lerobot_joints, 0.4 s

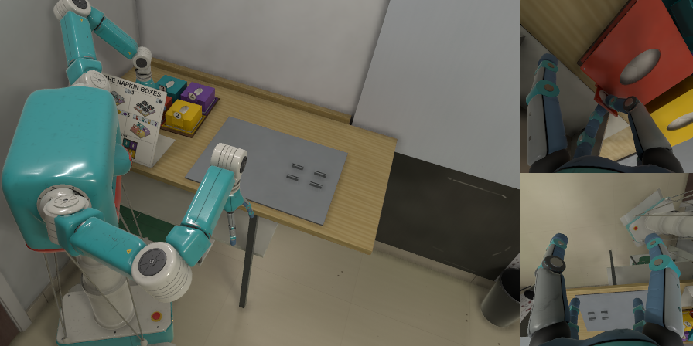R joints 89 69 -60 108 -72 103 143, 416 -260 1136, 0 0 -100, -15 99 0, 126, tips 0 -73 124, 73 0 123, 0 73 123, -72 0 123. L joints 51 127 -91 125 -80 47 66, 189 563 920, -2 -1 -100, 47 88 -2, 0, tips 0 7 123, 83 0 118, 0 -6 124, -83 0 118. Torso joints 466. Base. Camera 298 -966 2023, 19 69 -70, 98 -18 9
{"right_j1.pos": 89.3, "right_j2.pos": 68.9, "right_j3.pos": -59.9, "right_j4.pos": 108.0, "right_j5.pos": -72.3, "right_j6.pos": 102.8, "right_j7.pos": 143.0, "right_grip.pos": 100, "right_thumb_x.pos": 0.0, "right_thumb_y.pos": -72.6, "right_thumb_z.pos": 123.6, "right_index_x.pos": 72.6, "right_index_y.pos": 0.0, "right_index_z.pos": 123.1, "right_middle_x.pos": 0.0, "right_middle_y.pos": 73.0, "right_middle_z.pos": 123.4, "right_ring_x.pos": -72.3, "right_ring_y.pos": 0.0, "right_ring_z.pos": 123.2, "left_j1.pos": 50.7, "left_j2.pos": 127.2, "left_j3.pos": -91.5, "left_j4.pos": 125.1, "left_j5.pos": -79.8, "left_j6.pos": 47.5, "left_j7.pos": 66.0, "left_grip.pos": 0, "left_thumb_x.pos": 0.0, "left_thumb_y.pos": 7.3, "left_thumb_z.pos": 123.4, "left_index_x.pos": 83.3, "left_index_y.pos": 0.0, "left_index_z.pos": 118.0, "left_middle_x.pos": 0.0, "left_middle_y.pos": -5.8, "left_middle_z.pos": 123.9, "left_ring_x.pos": -82.7, "left_ring_y.pos": 0.0, "left_ring_z.pos": 117.7, "t1.pos": 466.5, "forward.pos": 0.0, "left.pos": 0.0, "turn_left.pos": 0.0}

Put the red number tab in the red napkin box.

{"right_j1.pos": 89.3, "right_j2.pos": 68.9, "right_j3.pos": -59.9, "right_j4.pos": 108.0, "right_j5.pos": -72.3, "right_j6.pos": 102.8, "right_j7.pos": 143.0, "right_grip.pos": 100, "right_thumb_x.pos": 0.0, "right_thumb_y.pos": -72.5, "right_thumb_z.pos": 123.6, "right_index_x.pos": 72.1, "right_index_y.pos": 0.0, "right_index_z.pos": 123.2, "right_middle_x.pos": 0.0, "right_middle_y.pos": 72.5, "right_middle_z.pos": 123.6, "right_ring_x.pos": -72.0, "right_ring_y.pos": 0.0, "right_ring_z.pos": 123.4, "left_j1.pos": 50.7, "left_j2.pos": 127.2, "left_j3.pos": -91.4, "left_j4.pos": 125.0, "left_j5.pos": -79.7, "left_j6.pos": 47.5, "left_j7.pos": 66.0, "left_grip.pos": 2, "left_thumb_x.pos": 0.0, "left_thumb_y.pos": 9.6, "left_thumb_z.pos": 123.3, "left_index_x.pos": 83.5, "left_index_y.pos": 0.0, "left_index_z.pos": 117.9, "left_middle_x.pos": 0.0, "left_middle_y.pos": -8.1, "left_middle_z.pos": 123.7, "left_ring_x.pos": -82.8, "left_ring_y.pos": 0.0, "left_ring_z.pos": 117.7, "t1.pos": 466.5, "forward.pos": -0.2, "left.pos": 0.0, "turn_left.pos": 0.0}
